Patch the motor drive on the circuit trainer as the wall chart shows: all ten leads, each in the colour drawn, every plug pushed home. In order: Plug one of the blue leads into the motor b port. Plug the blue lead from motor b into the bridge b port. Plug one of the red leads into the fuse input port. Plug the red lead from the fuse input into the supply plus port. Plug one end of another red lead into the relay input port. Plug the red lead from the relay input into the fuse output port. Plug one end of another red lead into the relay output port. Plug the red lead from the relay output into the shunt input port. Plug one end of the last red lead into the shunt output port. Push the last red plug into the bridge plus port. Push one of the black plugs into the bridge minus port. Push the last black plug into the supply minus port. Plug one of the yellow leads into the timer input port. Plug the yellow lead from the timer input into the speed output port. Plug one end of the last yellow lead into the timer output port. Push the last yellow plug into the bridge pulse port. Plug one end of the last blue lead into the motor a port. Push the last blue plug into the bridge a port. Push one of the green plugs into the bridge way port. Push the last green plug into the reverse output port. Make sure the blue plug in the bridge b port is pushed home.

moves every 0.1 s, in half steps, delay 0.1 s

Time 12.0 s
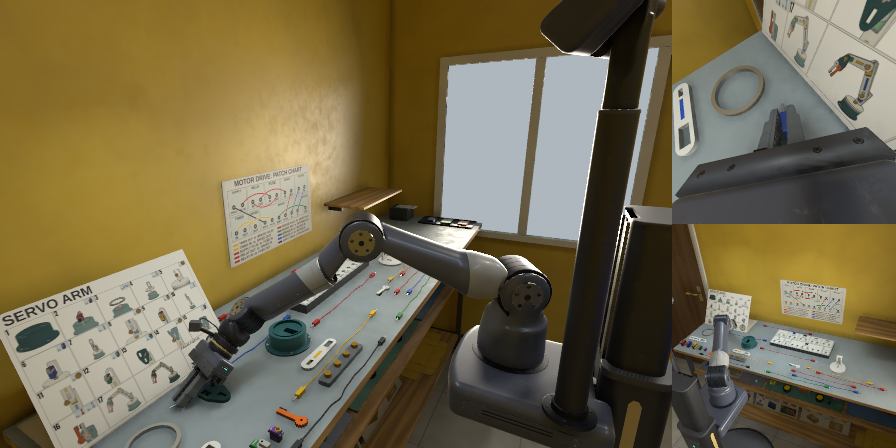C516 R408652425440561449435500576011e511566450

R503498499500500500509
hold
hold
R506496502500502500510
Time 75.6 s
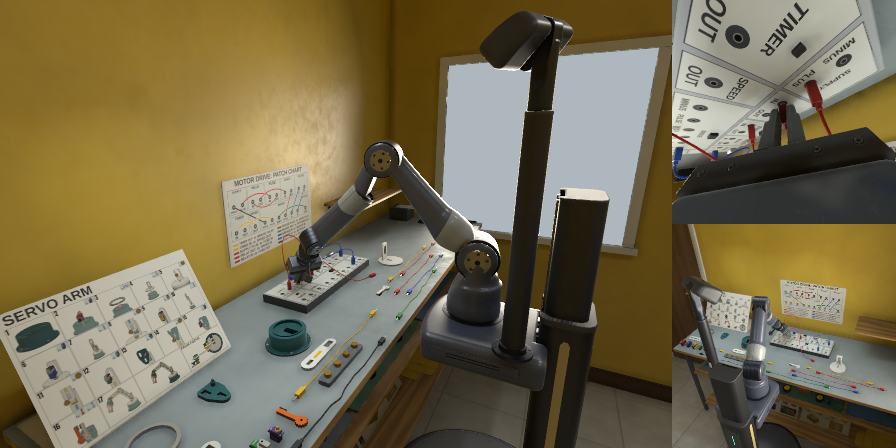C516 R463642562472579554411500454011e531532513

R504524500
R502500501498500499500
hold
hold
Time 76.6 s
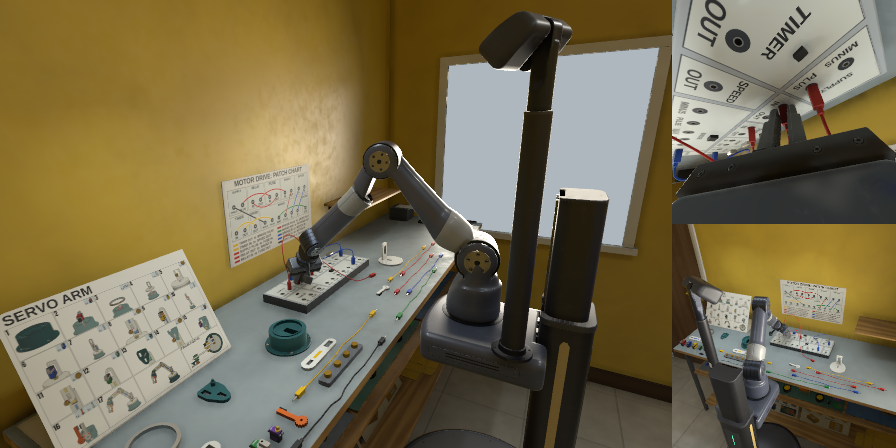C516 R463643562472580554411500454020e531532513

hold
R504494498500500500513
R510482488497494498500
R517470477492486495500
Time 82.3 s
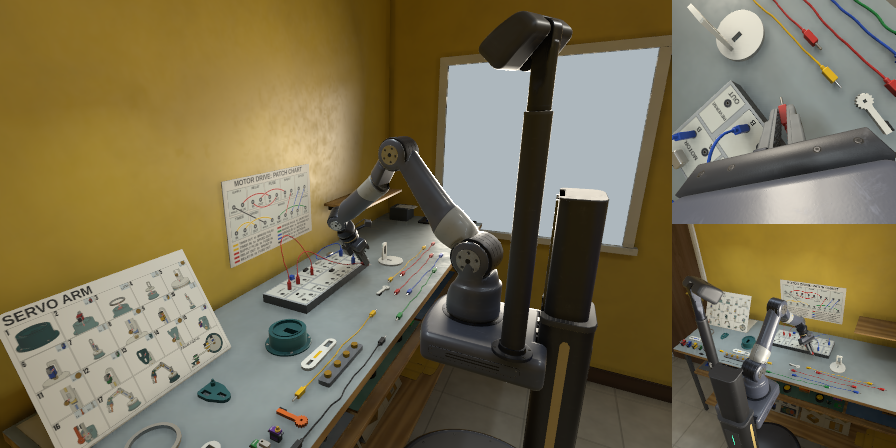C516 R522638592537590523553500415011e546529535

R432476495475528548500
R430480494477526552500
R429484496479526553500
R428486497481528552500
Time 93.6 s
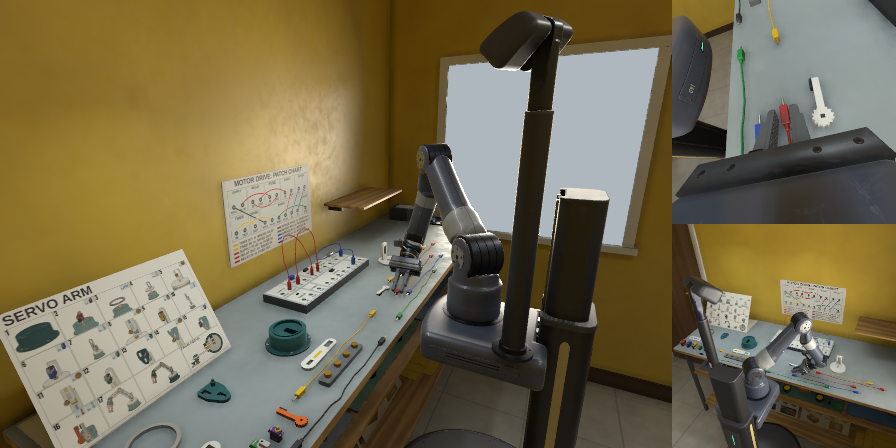C516 R549651553461561431413500549012e578538562

hold
hold
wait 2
R493482493508494495500
R485458486516488493500
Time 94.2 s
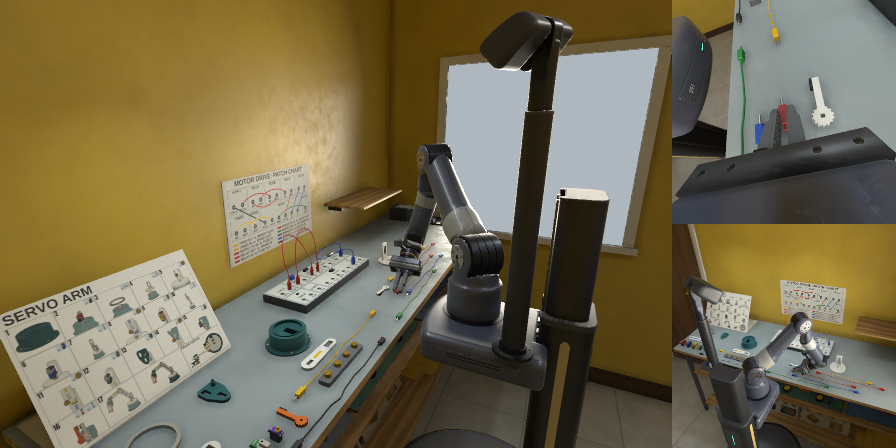C516 R549650553463563432412500548011e577536560

R472444477525480490500
R459442472530474486500
R441446463537470486500
R428454460541466488500
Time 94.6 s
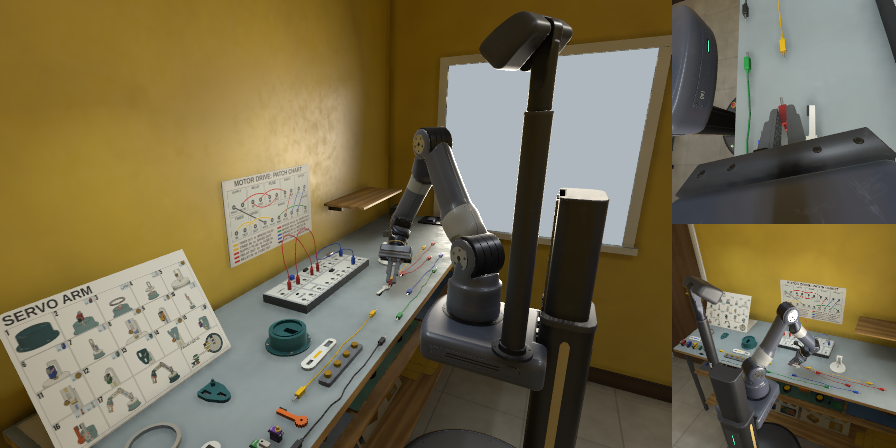C516 R542640548479578441406500534011e572525546

R418462472542466489500
R413468492544466494500
R411478517544466497500
R416486539545466500500
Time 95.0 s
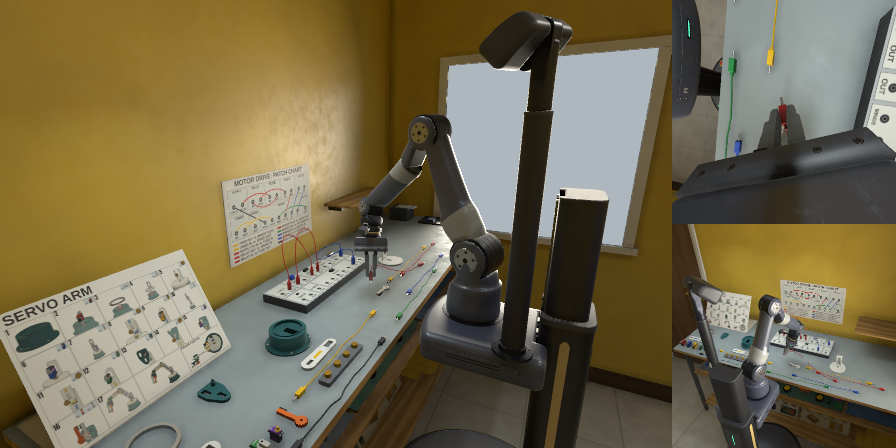C516 R521632545499596471400500504011e563515522

R420492551544466502500
R423496555545466504500
R419498550544466509500
R414498543545466512500
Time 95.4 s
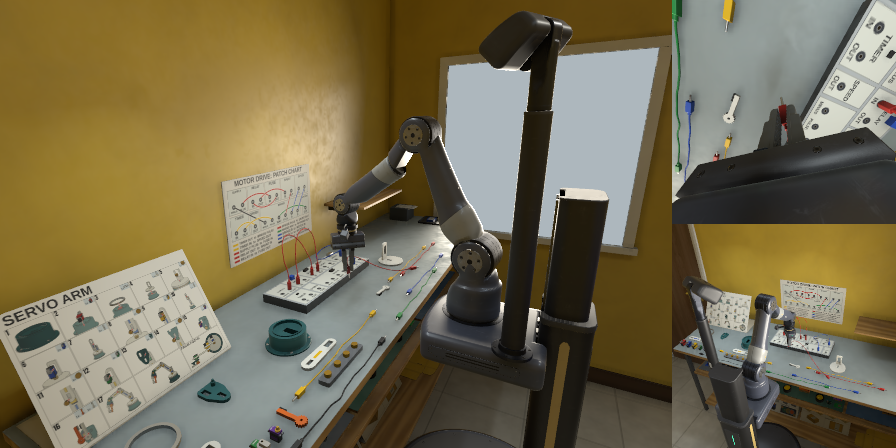C516 R505631556500600500402500481011e557516519

R411498532544466516500
R410500526543466518500
R410504523542466519500
R412510523538466522500
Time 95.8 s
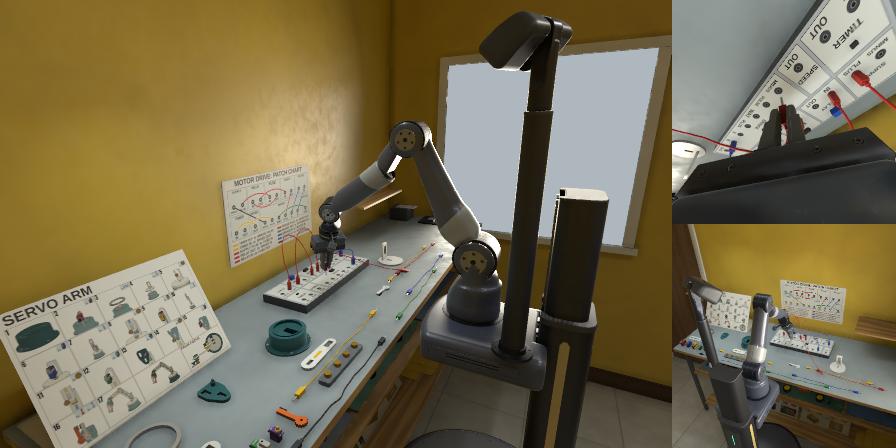C516 R485630563485594531410500456011e550519516

R429518526532470520500
R449524529524478518500
R470524526516484512500
R487520520509490508500
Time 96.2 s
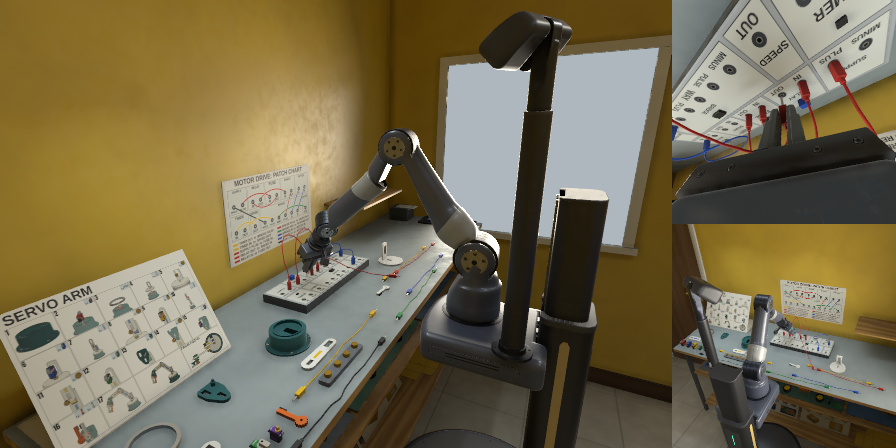C516 R469635568464582545422500437011e541525517

R500512512
hold
hold
hold
hold
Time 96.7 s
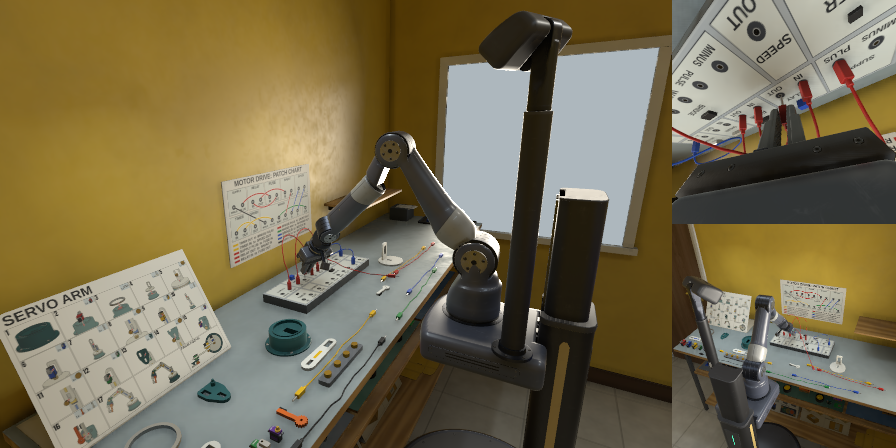C516 R469637570462580546423500436011e540526518

R505500503
hold
R503498502
hold
R502498501502500501500
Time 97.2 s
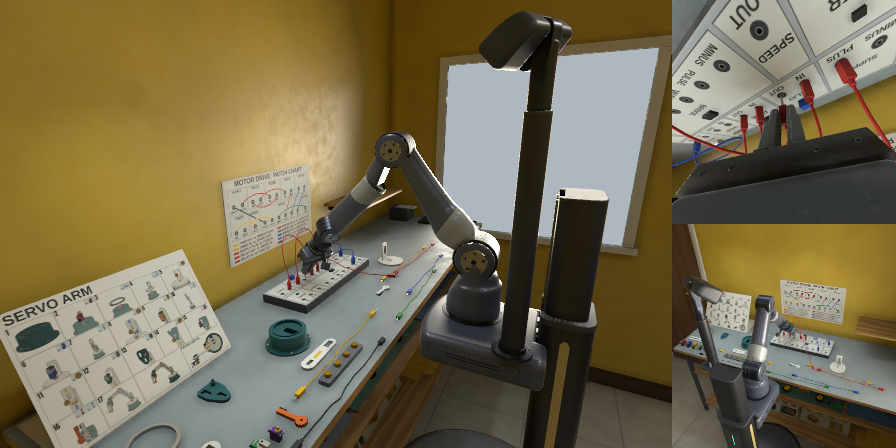C516 R469637570462580546423500436011e540526519

hold
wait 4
R503498499
hold
hold
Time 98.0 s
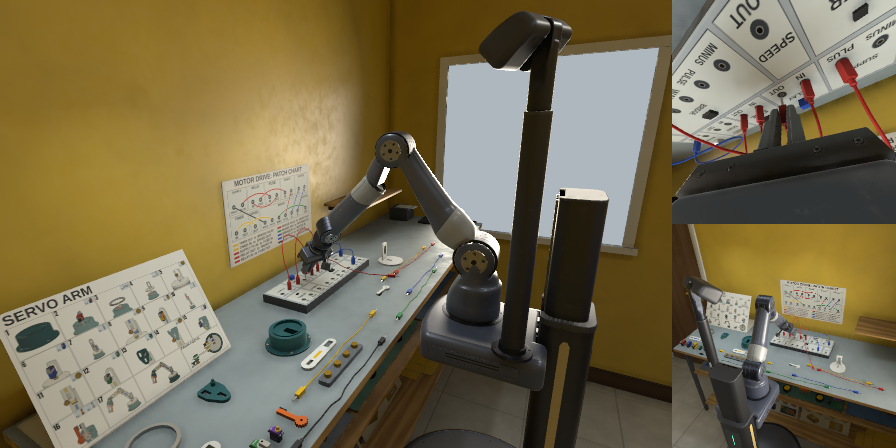C516 R469637570462580546423500436011e540526519

R501498498
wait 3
R502500501
R500504500
R499508502
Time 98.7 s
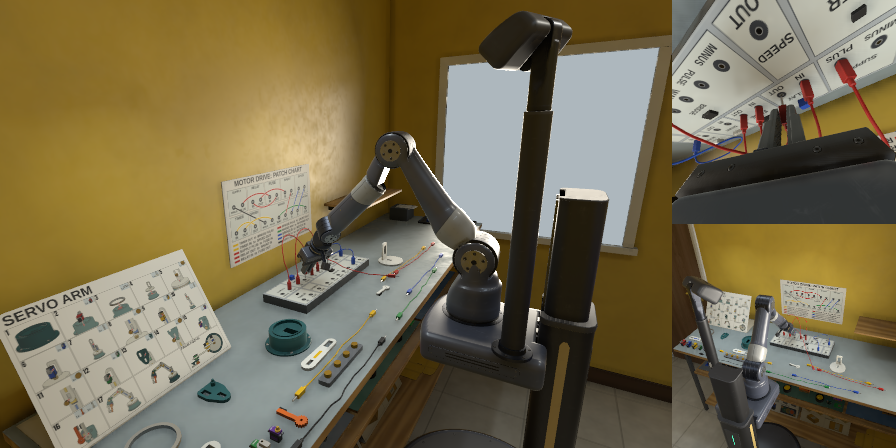C516 R469637570462580546423500436011e540526519

R498506503
R498504503
R499502502
R501502503
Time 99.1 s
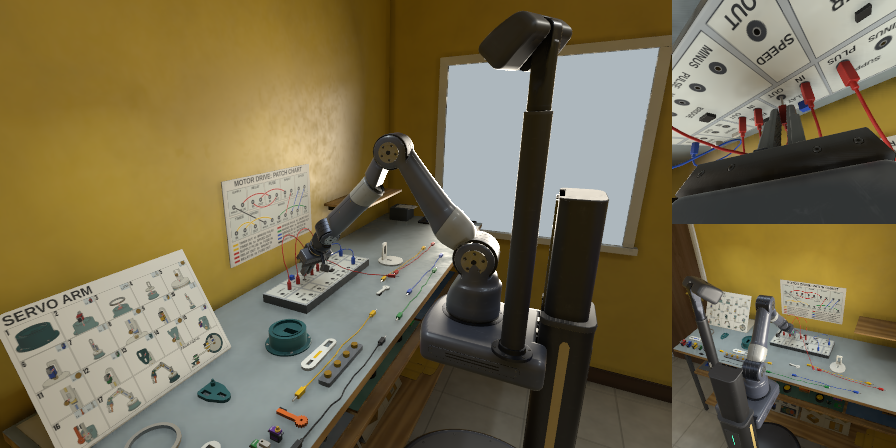C516 R468639570462580546423500436011e539527519

R502504501
R503506499
R504510498
R504512498498500499500
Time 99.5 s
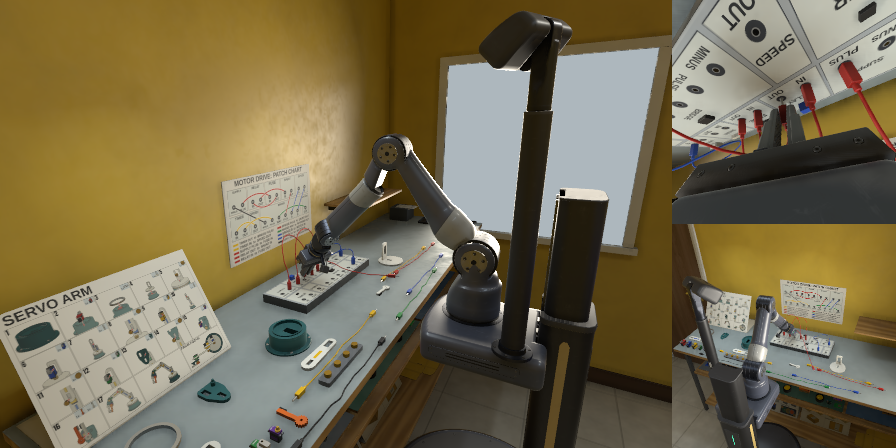C516 R468640571461580546423500436011e538528520

R504514498
R504516498
R504514498
R504518498
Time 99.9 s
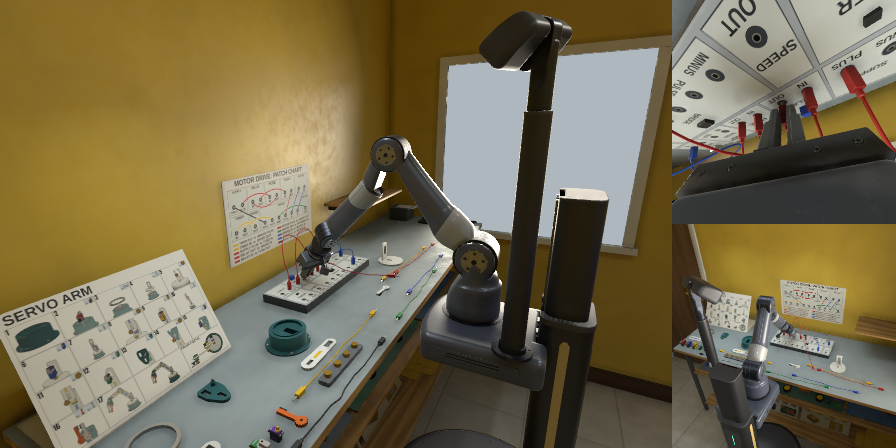C516 R468641571461580547423500436011e537529520

R504522498
R504524498
R504522498
R503500499498500499500
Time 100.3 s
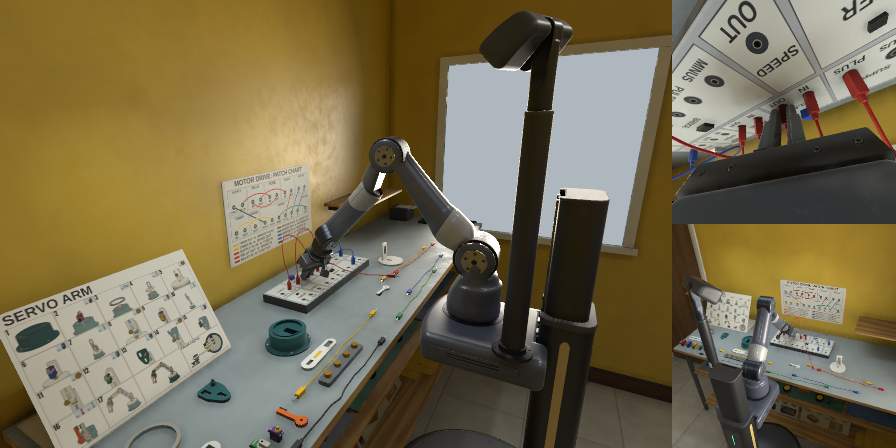C516 R468643571461579547423500436011e536530520

hold
hold
hold
hold
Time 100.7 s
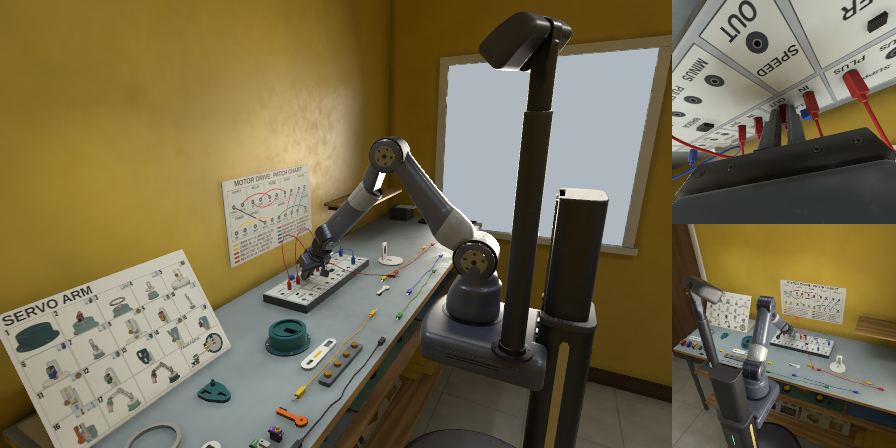C516 R468643571461580547423500436011e536529520

hold
R504500498498500499510
R504500498498500499506
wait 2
R504494498498498499513
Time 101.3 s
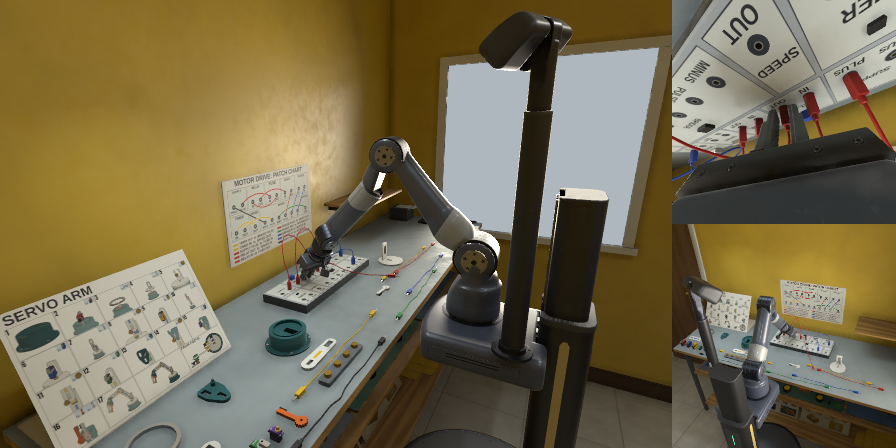C516 R468643570462580546423500436017e536529520

R507488493497498498500
R512480489494496494500
R517474485491492492500
R522472483488490490500
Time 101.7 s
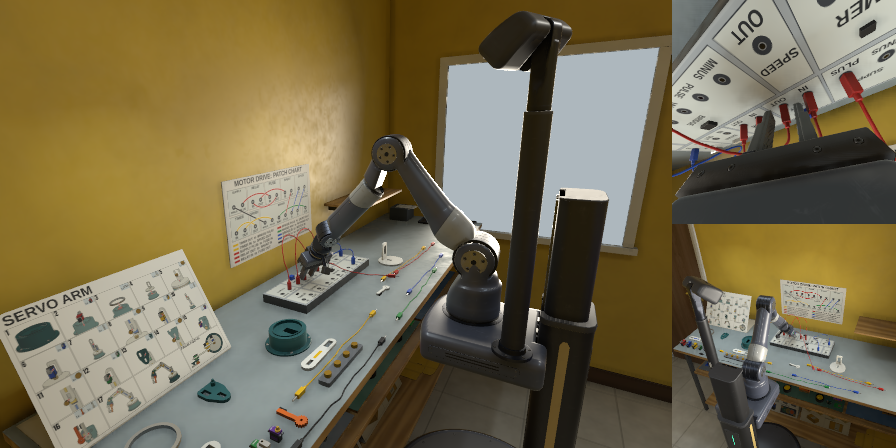C516 R469641569463582543424500435030e539527520

R526468481485486486500
R536462480481482481500
R555456480477476473500
R573458489472472466500
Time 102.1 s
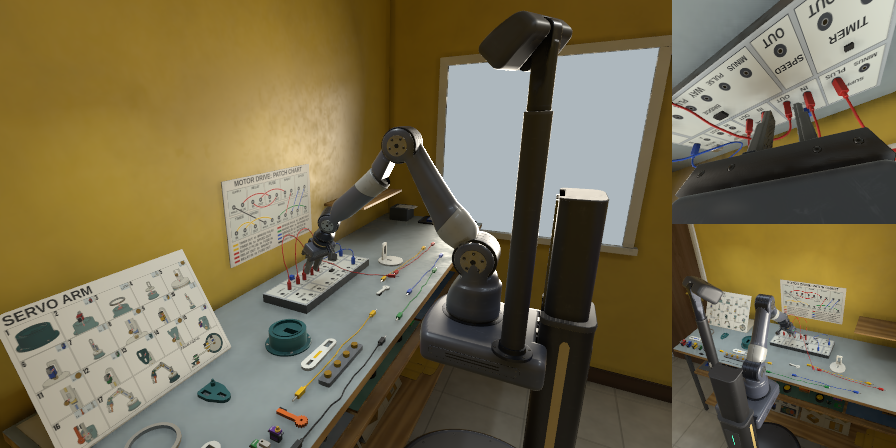C516 R475634565468590531431501427030e546522518

R588472506470468462500
R598486521470466457500
R603500532473466452500
R603508539477466450500
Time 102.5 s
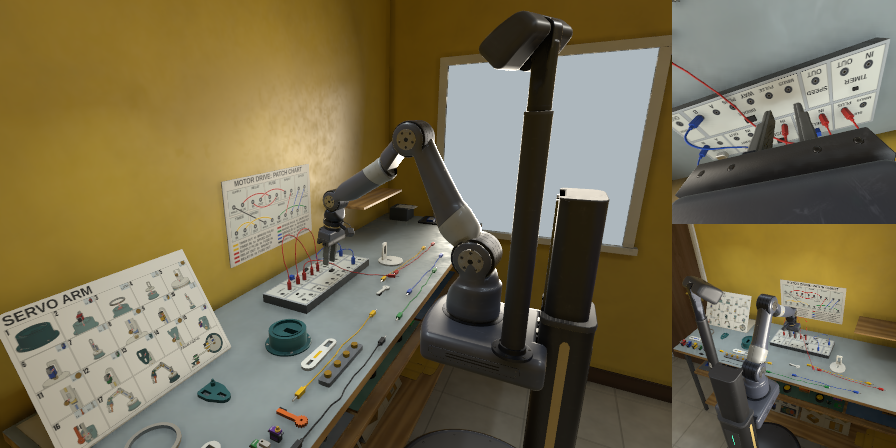C516 R493627566491599506450500413030e553519522

R599512541482466451500
R601518542485466448500
R600522544488468448500
R597524545491468447500
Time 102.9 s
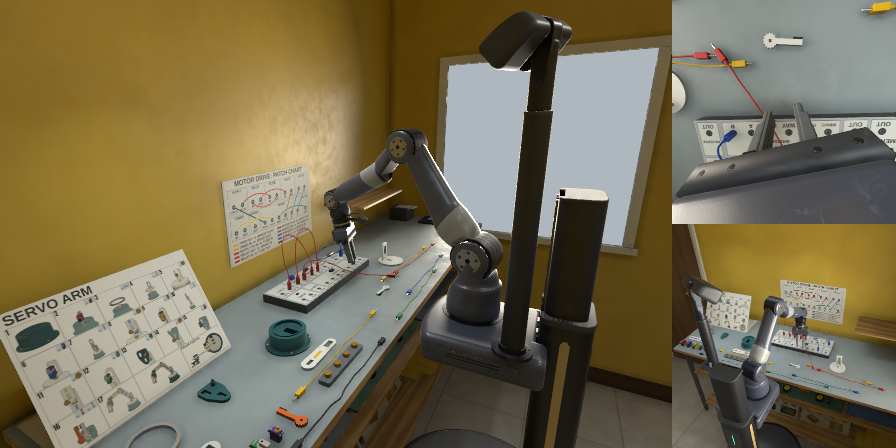C516 R515630574528596493475500403030e549526532

R597528545495466445500
R590530540500466448500
R580534534501470453500
R566536527503476462500
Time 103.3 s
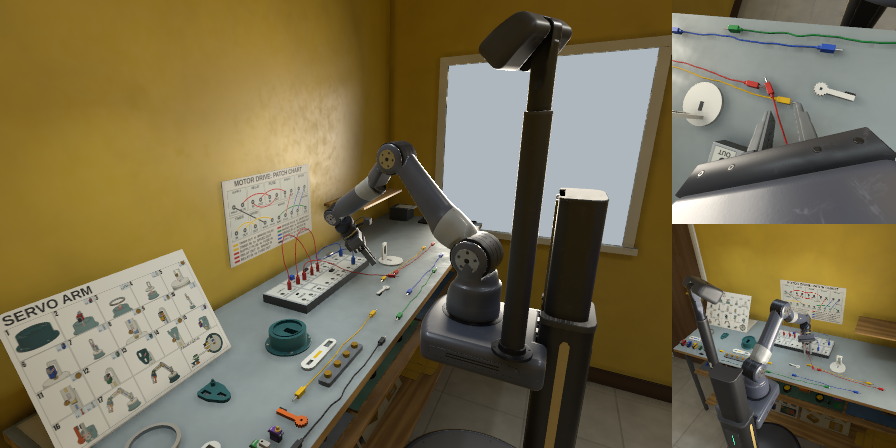C516 R537636584566575501502499400030e542537541

R549540519505482470500
R530530509505488482500
R514514504
hold
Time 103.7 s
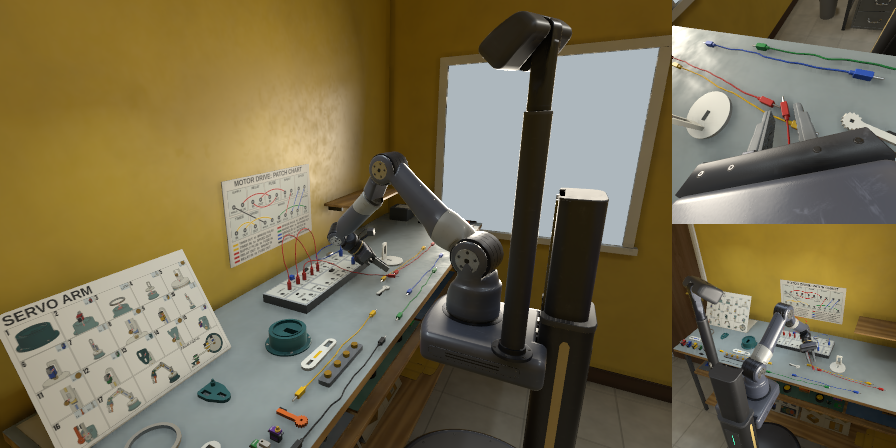C516 R546644588578562510513499401030e538543544

hold
hold
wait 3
R509510501499500509500
R517520503498500515500
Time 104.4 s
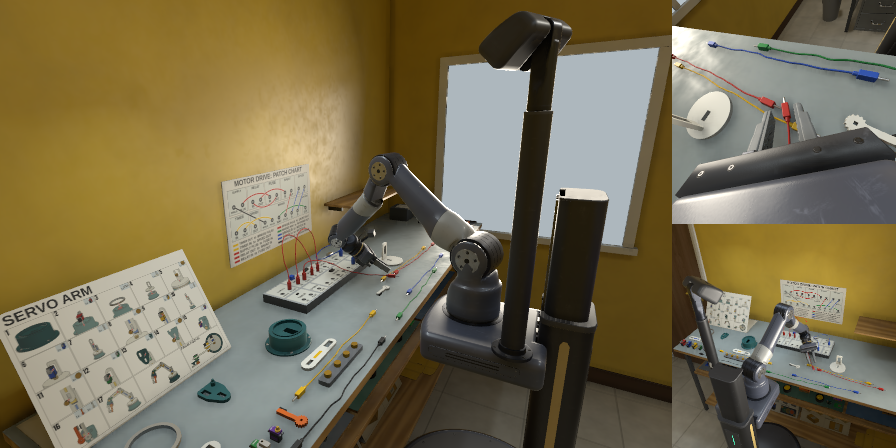C516 R546644588578562510514500401030e539543544

R521522504499500516500
R518520502499500513500
R513516501499500509500
R512514500500500504500
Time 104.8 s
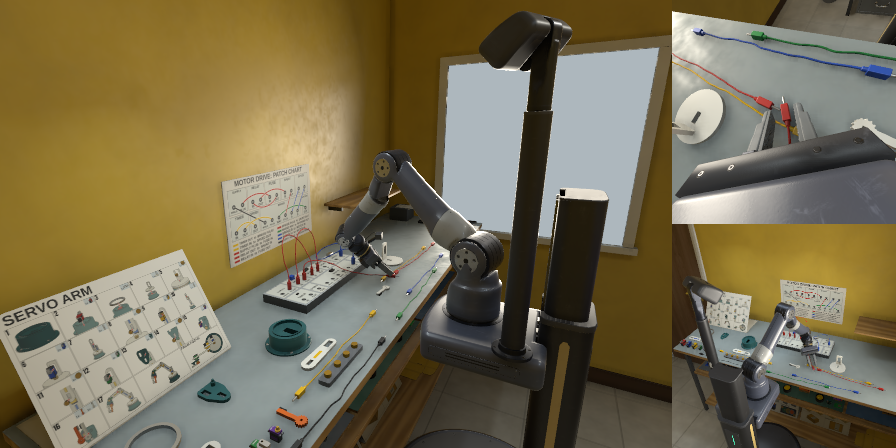C516 R549649588571570510514500401030e542541546

R507508500
R503502499500500500470
hold
hold
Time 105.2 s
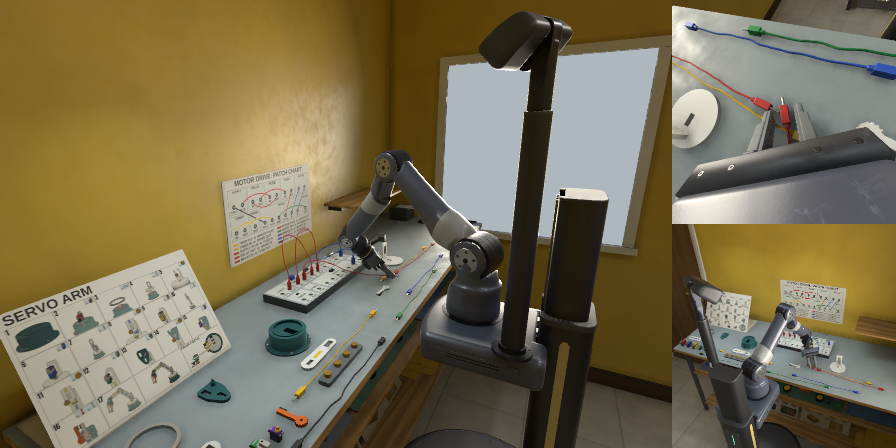C516 R551651589570571509513500401026e543541546

hold
hold
hold
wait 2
R498476499498504511500
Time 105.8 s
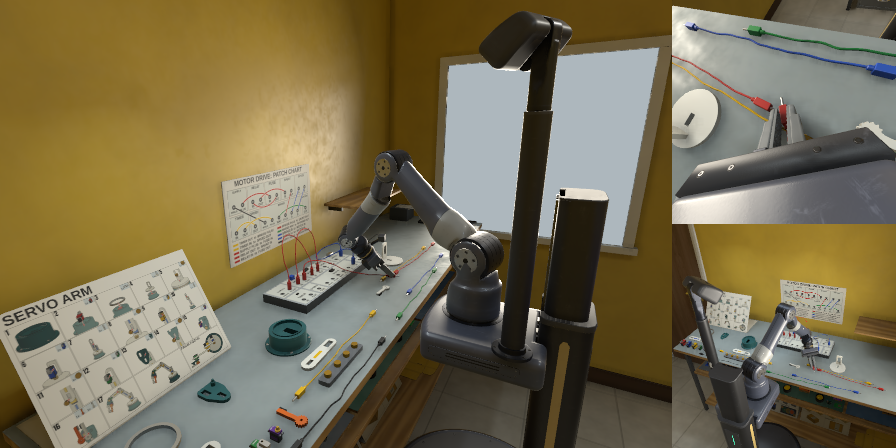C516 R551651589570571509513500401011e543541546

R491454499498510522500
R477442499498514534500
R456440498498518541500
R433448498500522549500
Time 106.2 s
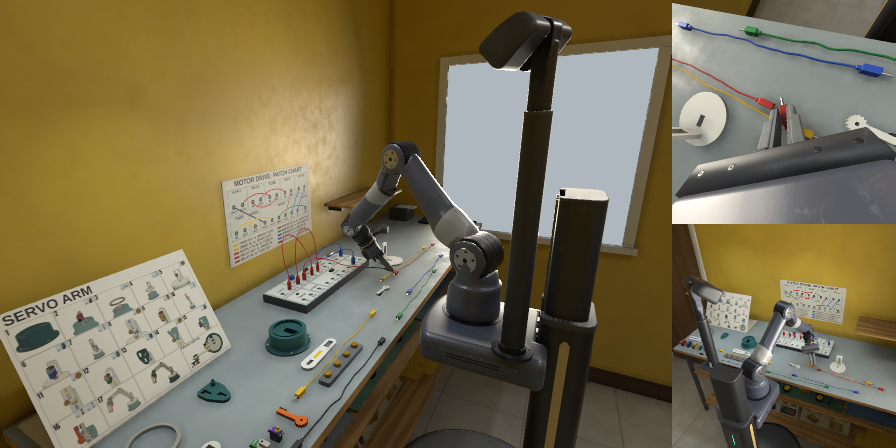C516 R548643588559581504507500400011e549533543

R416460499502524553500
R408472499502524553500
R407478501505522555500
R406482502508522555500
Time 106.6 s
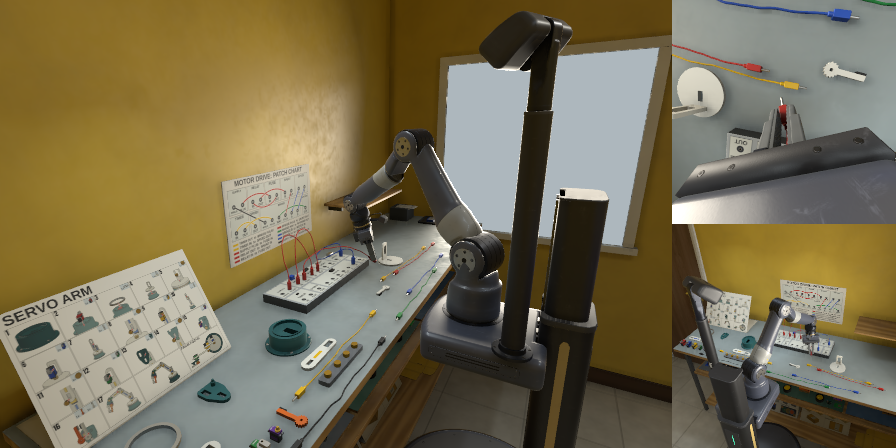C516 R528633588519598498487500401011e558524536

R406484507511524554500
R404488513513524555500
R407492520515522555500
R409504528519522552500
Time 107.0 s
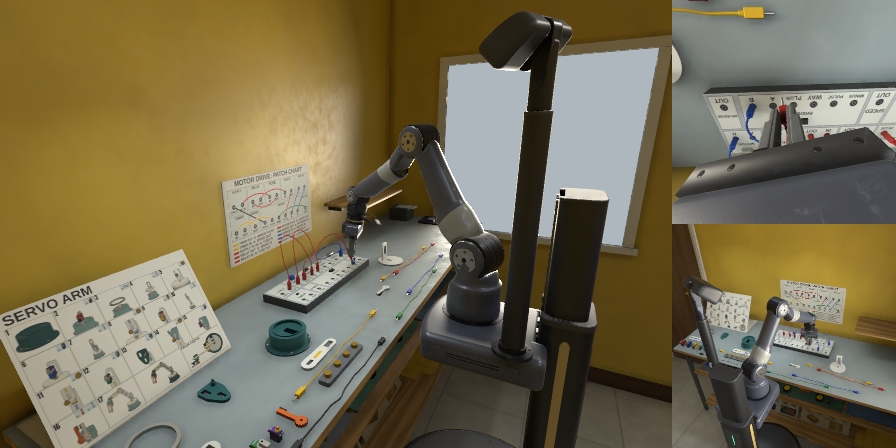C516 R507630591479597507470500405011e560521534

R416518532518522549500
R438526532517520541500
R459528528514516530500
R476524520510510518500
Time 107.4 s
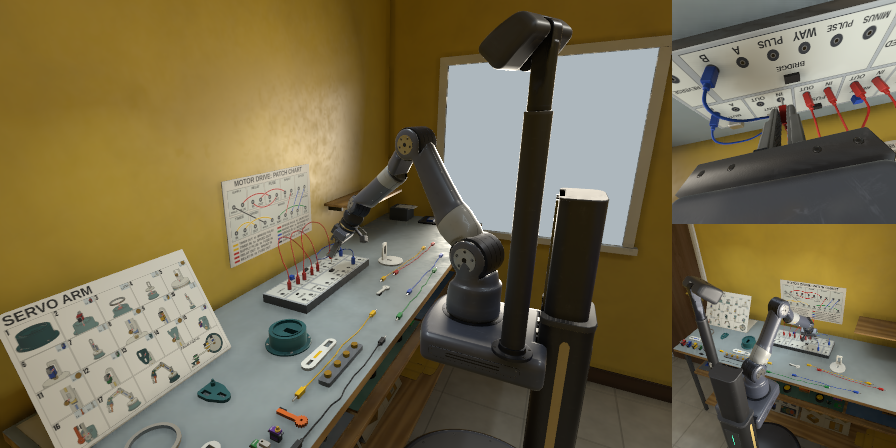C516 R491633598451584525455500410011e556525538

R484520514505504510500
R493510507504502505500
hold
R502500497
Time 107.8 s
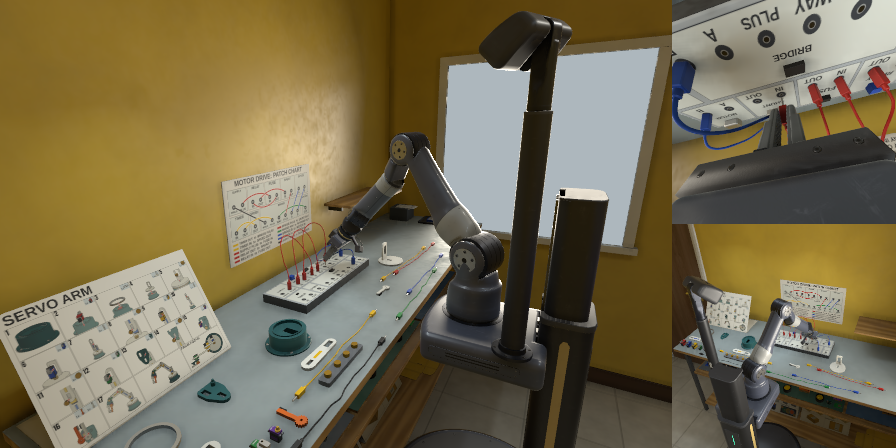C516 R488637601446579530452501412011e554528540

hold
hold
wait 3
R500502500
R499506502
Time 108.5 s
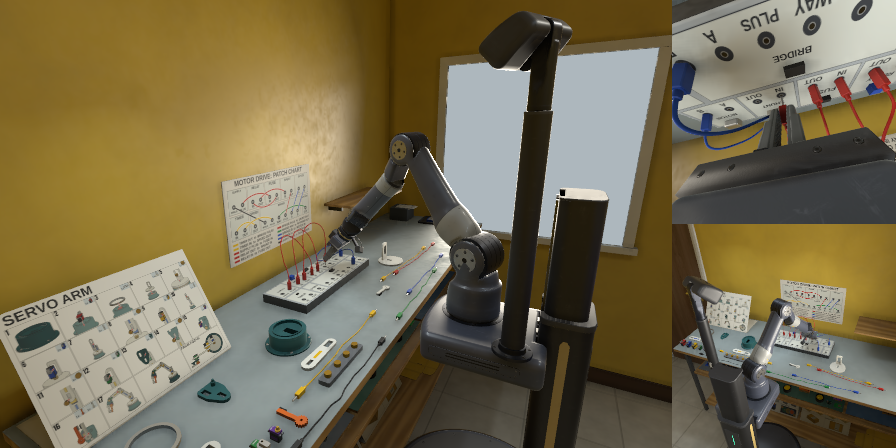C516 R488637600447579530452501412011e554528540

R497506501
R497504501
R497504501
R499504502
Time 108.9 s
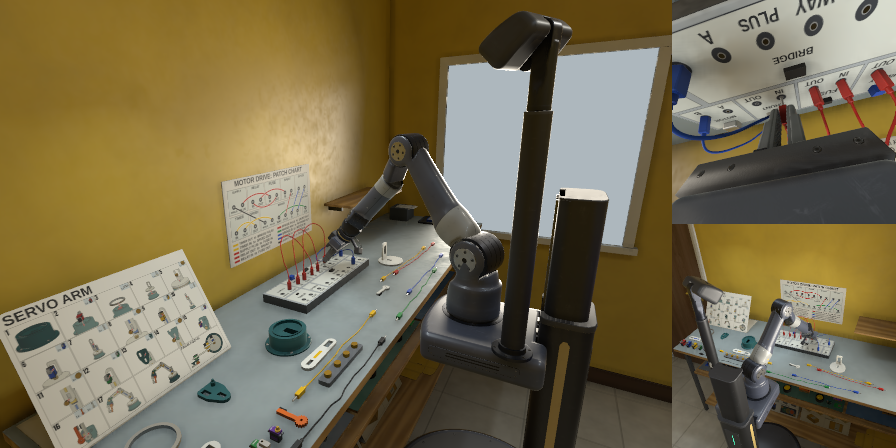C516 R487638601447579530452501412011e553529540

R500502500
R500504500
R502508501
R503514499
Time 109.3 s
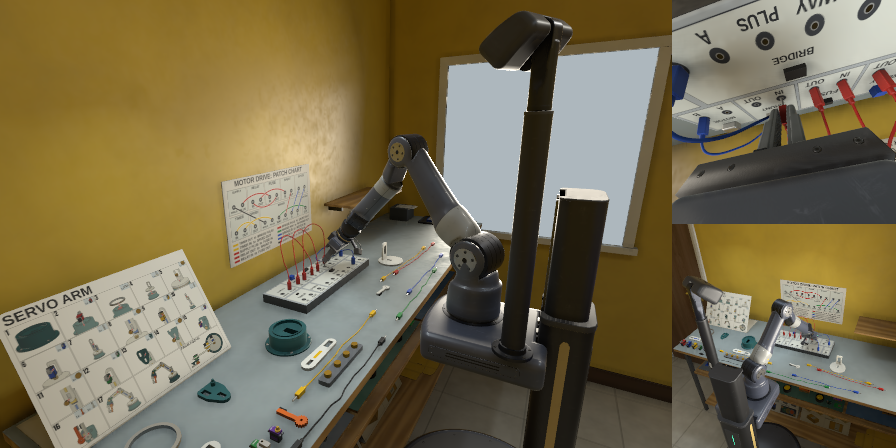C516 R487639601446579530452501412011e553529541

R503518499
R500516500
R500514500
R500516500
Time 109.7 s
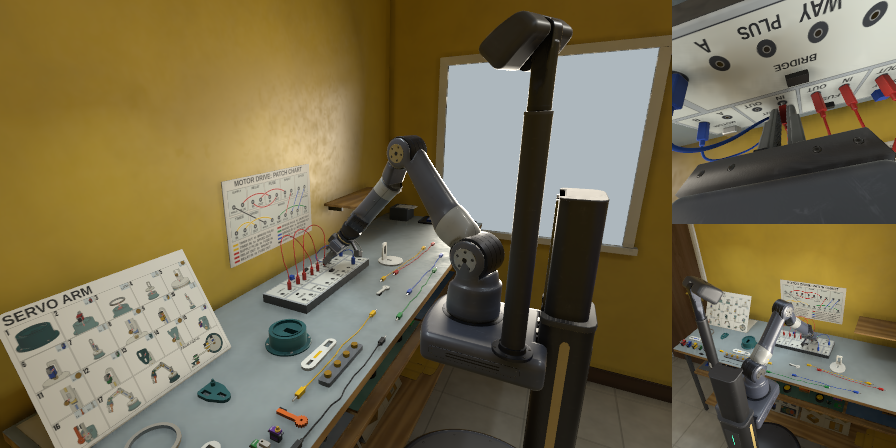C516 R487641601446579530452501412011e552530542

R500520500
R500522500
R500524500
R500524500
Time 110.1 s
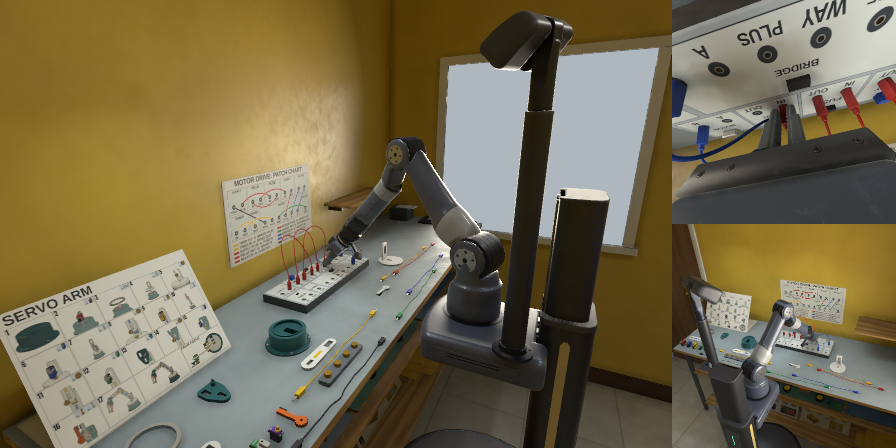C516 R487643601446579530452501412011e551531542

R500528500
R500500500498500499500
hold
hold
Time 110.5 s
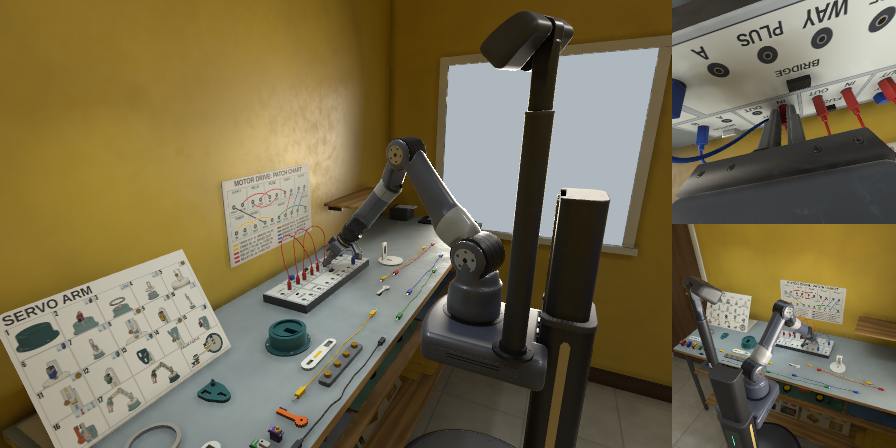C516 R487643601446578530452501412011e551531542

hold
hold
hold
R503502499498500499510
R503502499499500497506
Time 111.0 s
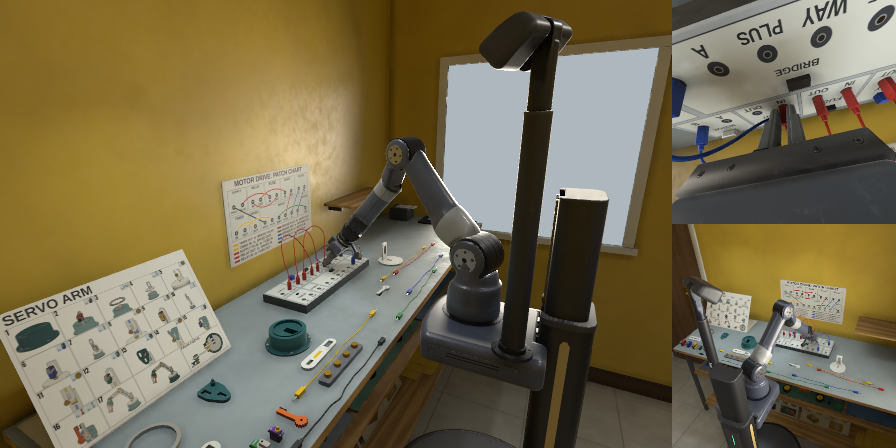C516 R487643601446579530452500412014e551531543

hold
R500498500500500500500
R504492498499500502513
R518476490
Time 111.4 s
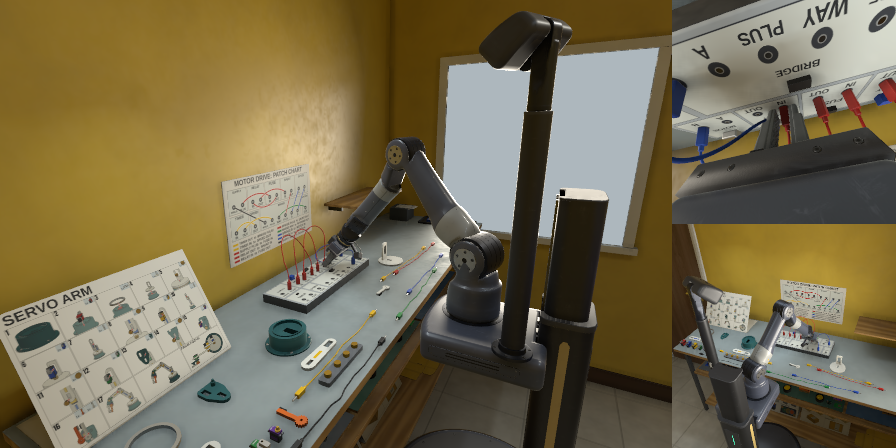C516 R487643601447579530452501412017e551531543

R536456485
R552434481501498498500
R561418482498496496500
R567406488495490490500
